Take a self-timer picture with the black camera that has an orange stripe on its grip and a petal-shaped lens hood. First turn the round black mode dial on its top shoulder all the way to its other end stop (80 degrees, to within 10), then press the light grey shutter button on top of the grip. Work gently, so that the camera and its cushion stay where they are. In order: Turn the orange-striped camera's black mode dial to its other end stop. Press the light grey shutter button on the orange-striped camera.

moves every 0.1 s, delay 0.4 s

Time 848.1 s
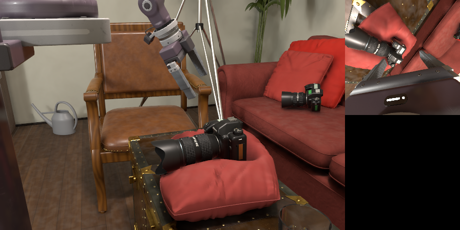C519 R520547452549586516536463586110e487431423

hold
hold
hold
hold
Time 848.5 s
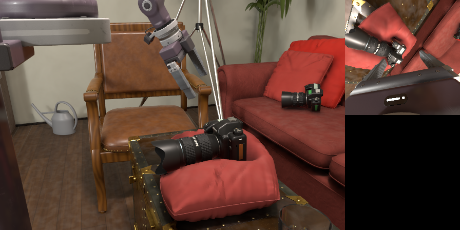C519 R520547452549586516536463586110e487431423

done
